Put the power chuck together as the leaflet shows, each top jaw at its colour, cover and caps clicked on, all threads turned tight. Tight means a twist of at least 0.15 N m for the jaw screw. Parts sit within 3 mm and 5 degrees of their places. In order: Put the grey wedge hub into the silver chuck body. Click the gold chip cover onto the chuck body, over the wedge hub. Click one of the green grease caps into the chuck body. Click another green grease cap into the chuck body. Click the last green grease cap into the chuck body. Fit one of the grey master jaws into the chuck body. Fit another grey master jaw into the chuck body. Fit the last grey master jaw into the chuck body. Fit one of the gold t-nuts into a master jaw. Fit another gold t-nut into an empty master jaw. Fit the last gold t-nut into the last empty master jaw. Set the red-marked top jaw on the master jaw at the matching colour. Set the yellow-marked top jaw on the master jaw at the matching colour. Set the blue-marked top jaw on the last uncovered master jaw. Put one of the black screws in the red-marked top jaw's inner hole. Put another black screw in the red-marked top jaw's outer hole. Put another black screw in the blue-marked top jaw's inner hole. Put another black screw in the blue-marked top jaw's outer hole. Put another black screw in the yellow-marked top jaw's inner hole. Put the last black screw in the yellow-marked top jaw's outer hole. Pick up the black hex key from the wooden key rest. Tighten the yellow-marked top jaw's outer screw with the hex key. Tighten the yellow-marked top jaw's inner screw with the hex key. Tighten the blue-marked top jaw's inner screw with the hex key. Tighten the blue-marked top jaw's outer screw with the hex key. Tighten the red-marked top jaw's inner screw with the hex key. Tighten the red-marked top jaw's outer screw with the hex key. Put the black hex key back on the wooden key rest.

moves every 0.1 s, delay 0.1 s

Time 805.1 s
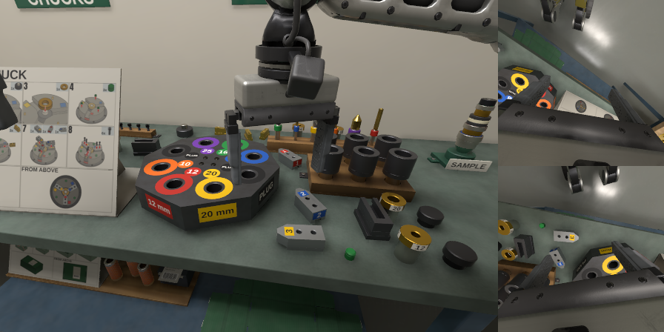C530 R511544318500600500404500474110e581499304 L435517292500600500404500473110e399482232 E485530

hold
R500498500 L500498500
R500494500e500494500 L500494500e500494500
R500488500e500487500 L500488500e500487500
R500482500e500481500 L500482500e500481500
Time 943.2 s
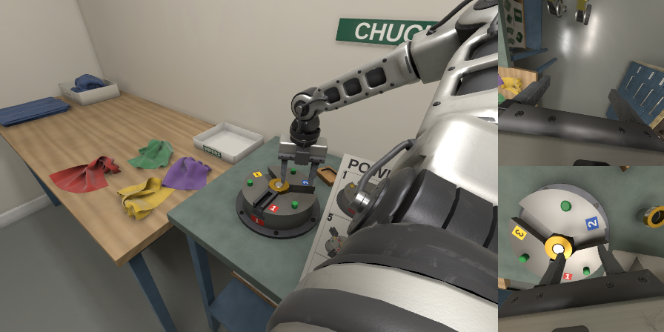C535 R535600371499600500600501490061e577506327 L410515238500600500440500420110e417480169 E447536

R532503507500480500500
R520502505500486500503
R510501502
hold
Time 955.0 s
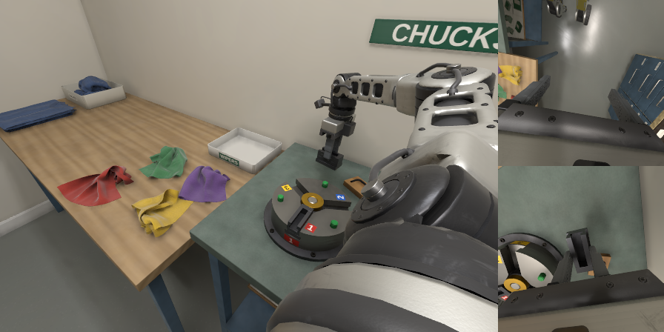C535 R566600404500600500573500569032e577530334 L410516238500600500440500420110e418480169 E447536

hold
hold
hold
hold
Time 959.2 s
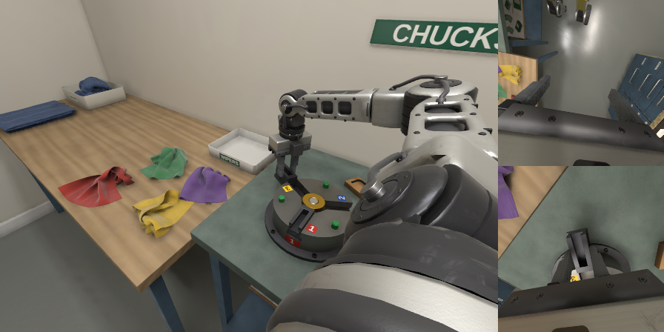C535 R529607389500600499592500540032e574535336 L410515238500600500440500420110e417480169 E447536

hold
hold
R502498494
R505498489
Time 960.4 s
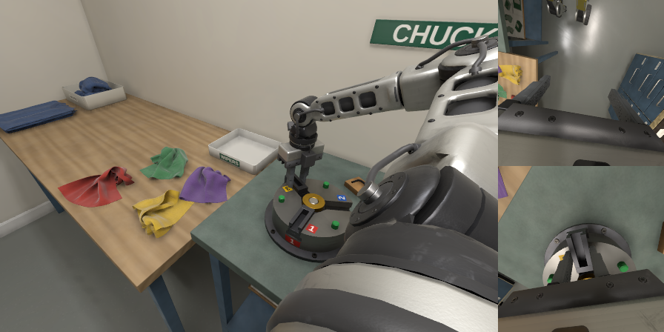C535 R535607376500600499592500540032e579520331 L410516238500600500440500420110e417480169 E447536

R504499490
R503499493
hold
hold
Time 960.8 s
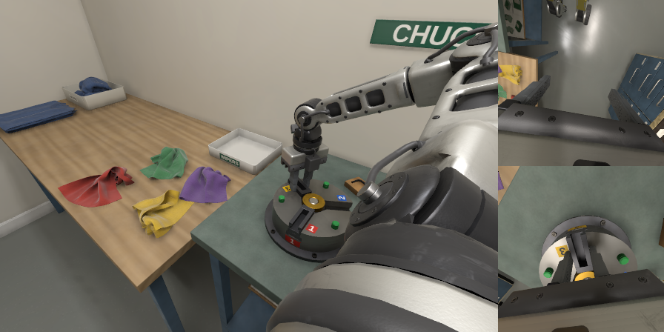C535 R536607373500600499592500540032e581516329 L410516238500600500440500420110e417480169 E447536

hold
R500500499500500500510
R500500499500500500507
R500500500
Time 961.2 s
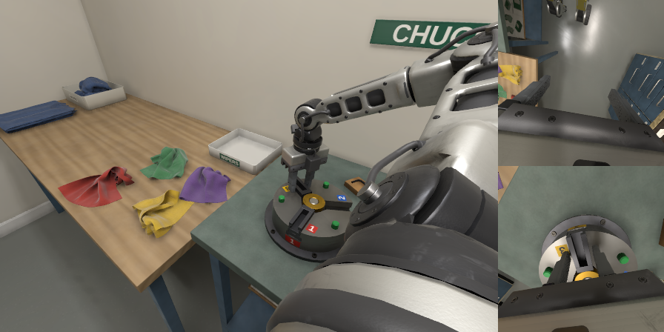C535 R536607373500600500592500540041e581516329 L410516238500600500440500420110e417480169 E447536

hold
hold
hold
hold
R500489500
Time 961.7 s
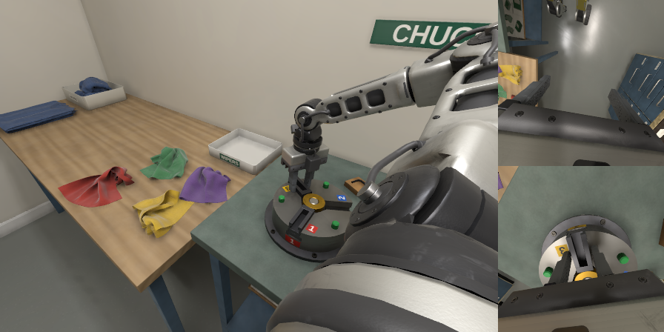C535 R536607373500600499592500540039e580516329 L410516238500600500440500420110e417480169 E447536

R501478502500498500513
R508474511500489500500
R516477521500479500512
R522480529500472500500
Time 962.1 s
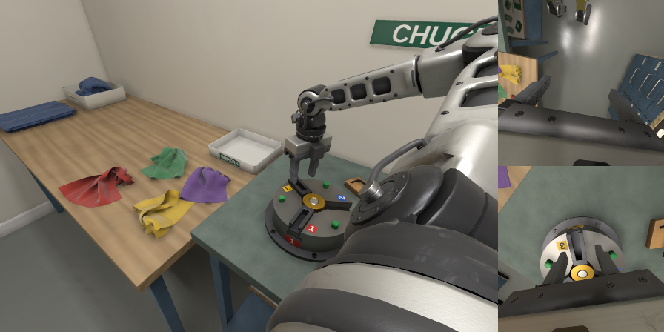C535 R539598376500600500587500549063e581514327 L410516238500600500440500420110e417480169 E447536

R524483532500470500500
R520487526499475500500
R513491517500483500500
R506496508500491500500
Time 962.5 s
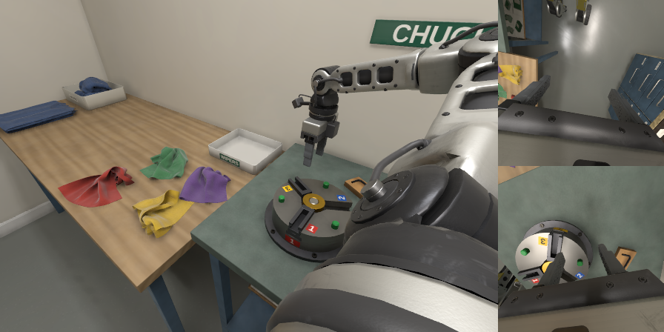C535 R547591388500600499562501578064e581516328 L410516238500600500440500420110e417480169 E447536

hold
hold
R500500500
hold
B498500500
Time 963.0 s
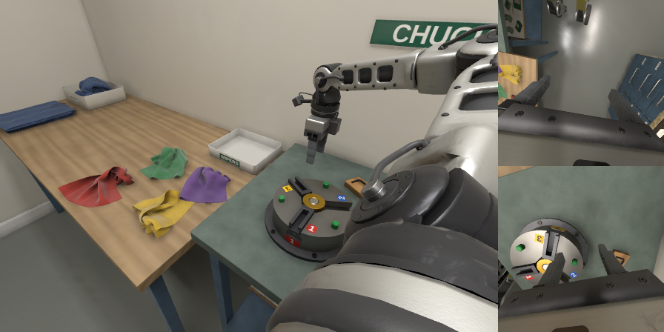C535 R548591389500600499558501581064e581517328 L410516238500600500440500420110e417480169 E447536

B493500500
B486500500
B478500500
B471500501
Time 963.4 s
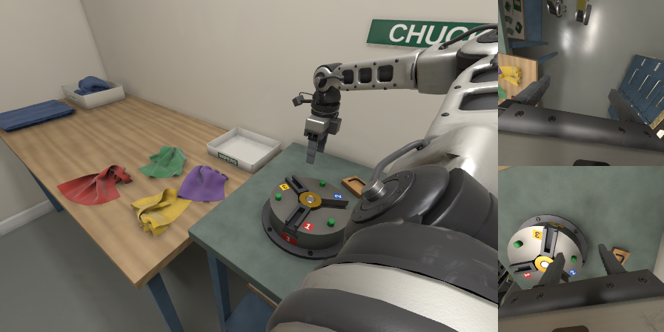C535 R548591389500600499558501581064e581517329 L410516238500600500440500420110e417480170 E447536

B464500501
B458500501
B452500500
B446500500
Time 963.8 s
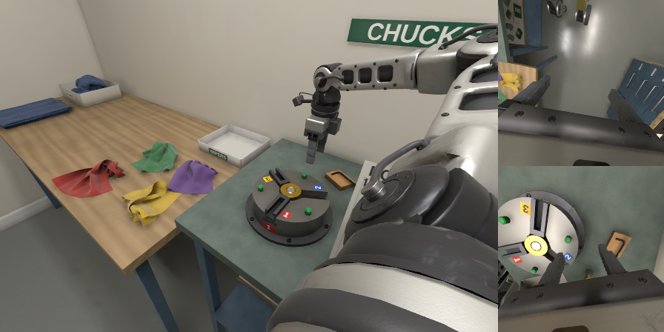C535 R548591389500600499558501581064e579517330 L410516238500600500440500420110e415480171 E447536

B441500501
B437500501
B434500501
B432500501
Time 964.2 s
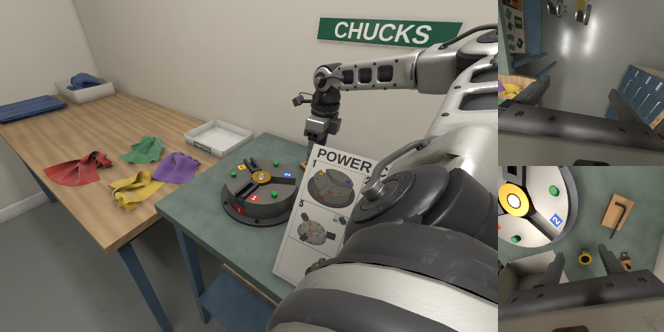C535 R548591389500600499558501581064e578517331 L410516238500600500440500420110e414480171 E447536

B429500501
B428500501
B427500501
B427500501
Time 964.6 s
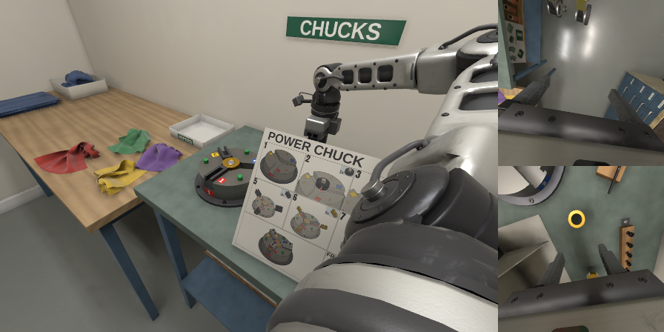C535 R548591389500600499558501581064e578517331 L410516238500600500440500420110e414480172 E447536

B428500501
B430500501
B433500501
B436500501
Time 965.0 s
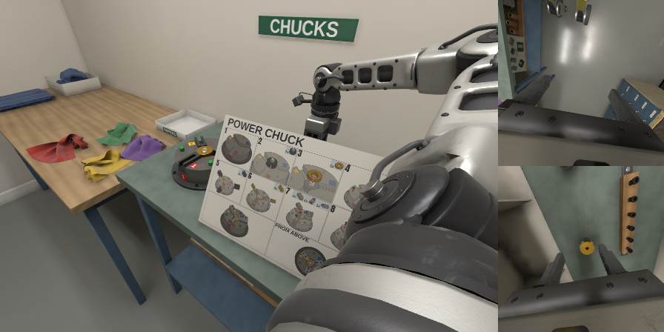C535 R548591389500600499558501581064e578517331 L410515238500600500440500420110e414480171 E447536

B440499501
B445499501
B450500501
B456501501
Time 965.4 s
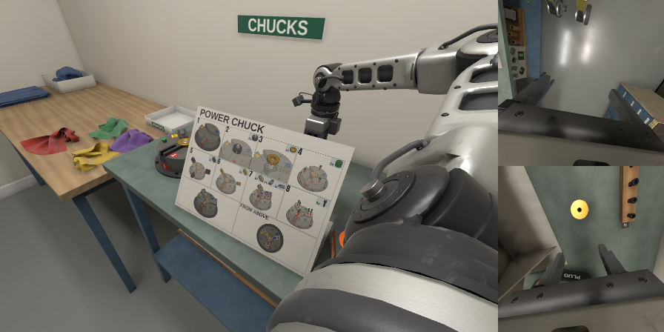C535 R548591389500600499558501581064e579517330 L410515238500600500440500420110e415480171 E447536

B462500500
B469500500
B475500500
B482500501
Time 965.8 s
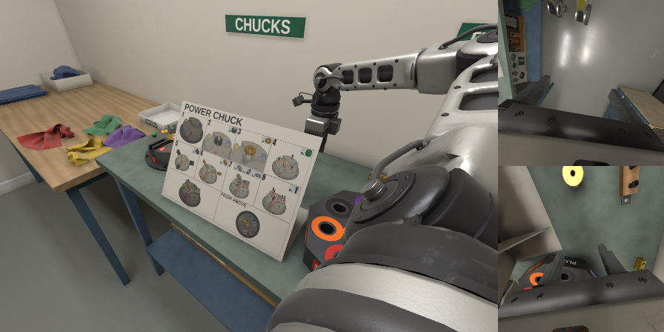C535 R548591389500600499558501581064e581517328 L410515238500600500440500420110e417480169 E447536

B490500500
B496500500
B495500500
B488500500
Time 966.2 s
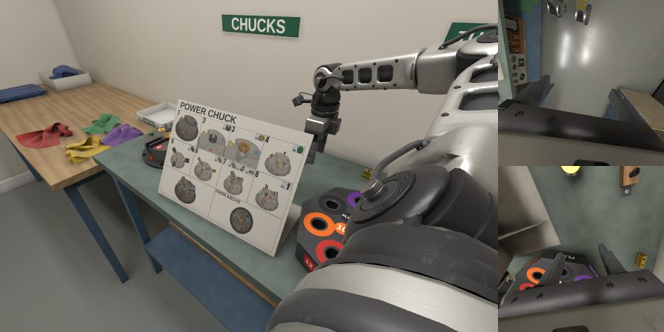C535 R548591389500600499558501581064e581517328 L410516238500600500440500420110e417480169 E447536

R501499499 B479500500
B472500500
B465500500
B458500500
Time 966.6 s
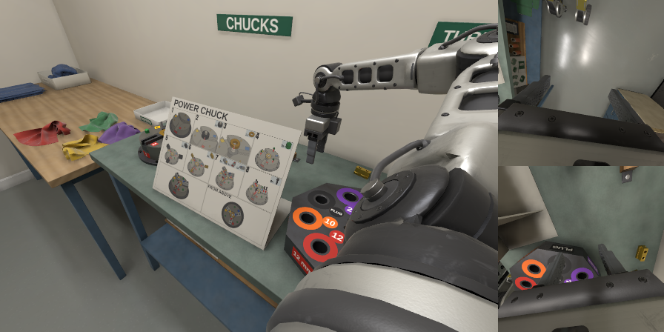C535 R548591389500600499558501581064e581517328 L410516238500600500440500420110e417480169 E447536

B452500501
B446500501
B442500500
B438500500
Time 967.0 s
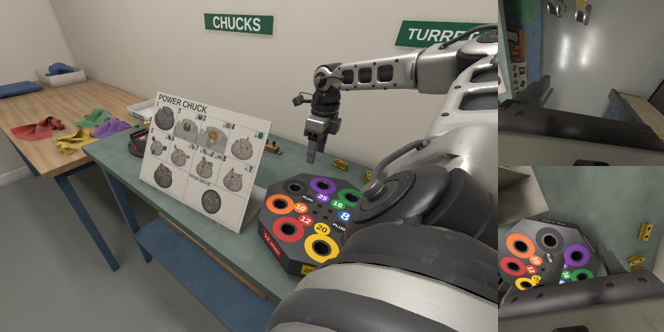C535 R548591389500600499558501581064e579517330 L410516238500600500440500420110e415480171 E447536

B434500500
B431500501
B429500501
B428500501
